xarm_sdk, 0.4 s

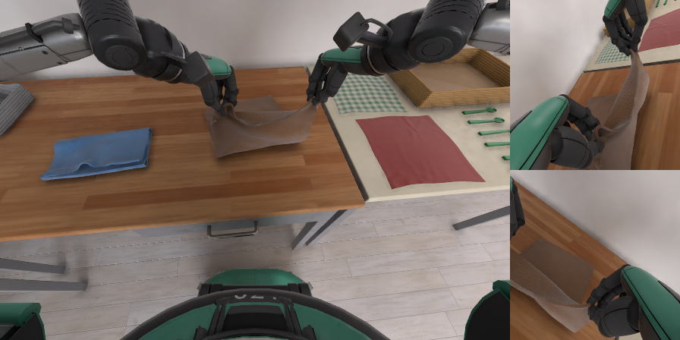R 491 -134 1006, 5 18 -98, 96 26 9, 0, tips 14 48 121, 20 60 126, 4 51 122, -13 52 122, -27 54 109. L 469 66 1000, 9 -7 -99, -80 58 -12, 0, tips 16 -43 122, 22 -59 125, 4 -58 125, -13 -53 122, -28 -55 110. Base. Head 0 49. Camera 137 0 1267, 55 0 -84, 0 -100 0
right.set_servo_cartesian([491.1, -134.4, 1006.0, 174.6, -9.1, 106.0])
right.set_gripper_position(0)
right.move_thumb(14.5, 47.6, 120.9)
right.move_index(20.1, 60.1, 125.9)
right.move_middle(4.3, 50.7, 121.9)
right.move_ring(-12.5, 51.6, 121.6)
right.move_little(-27.1, 53.5, 109.4)
left.set_servo_cartesian([469.4, 66.5, 1000.1, -173.3, -0.4, -126.1])
left.set_gripper_position(3)
left.move_thumb(15.9, -43.1, 122.5)
left.move_index(22.0, -59.0, 125.2)
left.move_middle(4.2, -57.7, 124.8)
left.move_ring(-12.8, -52.6, 121.7)
left.move_little(-27.5, -54.6, 109.6)
base.move(0.0, 0.0, 0.0)
head.move(0.0, 48.7)

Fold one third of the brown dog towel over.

right.set_servo_cartesian([472.2, -136.3, 985.1, 177.7, -10.0, 105.0])
right.move_thumb(18.9, 69.8, 108.3)
right.move_index(19.6, 39.3, 117.7)
right.move_middle(4.6, 49.3, 121.2)
right.move_ring(-12.5, 51.5, 121.6)
right.move_little(-27.5, 54.0, 109.5)
left.set_servo_cartesian([451.2, 65.2, 978.6, -175.7, -3.3, -124.9])
left.set_gripper_position(0)
left.move_thumb(19.1, -69.2, 108.5)
left.move_index(19.9, -40.1, 118.2)
left.move_middle(4.2, -48.8, 120.8)
left.move_ring(-12.8, -52.5, 121.7)
left.move_little(-27.4, -54.5, 109.6)
base.move(-0.1, 0.1, 0.0)
head.move(-0.2, 48.6)
